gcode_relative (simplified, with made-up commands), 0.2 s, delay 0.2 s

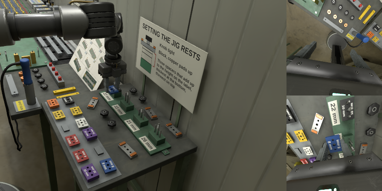R 571 -365 108, 0 0 -100, 94 -33 0, 39. L 352 159 349, 0 0 -100, 0 -100 0, 110. Base. Camera -126 -1008 683, 70 48 -53, 61 -79 10

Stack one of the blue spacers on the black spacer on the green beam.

T1 G91 G1 X29.9 Y21.0 Z-0.7 A0.0 B0.0 C0.0 S28.4
